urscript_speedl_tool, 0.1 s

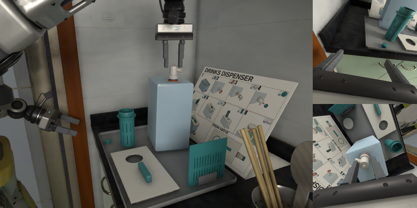R 54 70 680, 0 100 1, -99 0 -12, 34. L -326 325 766, 86 45 25, 28 0 -96, 110. Base. Camera 1205, 0 29 96, 100 1 0

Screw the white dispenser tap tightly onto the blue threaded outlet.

speedl(in_tool([-0.007, -0.002, -0.018, 0.00, 0.00, 0.00]), a=5) # right
rq_move(138) # right
speedl(in_tool([0.000, 0.000, 0.000, 0.00, 0.00, 0.00]), a=5) # left
rq_move(0) # left
set_base([0.000, 0.000, 0.00])
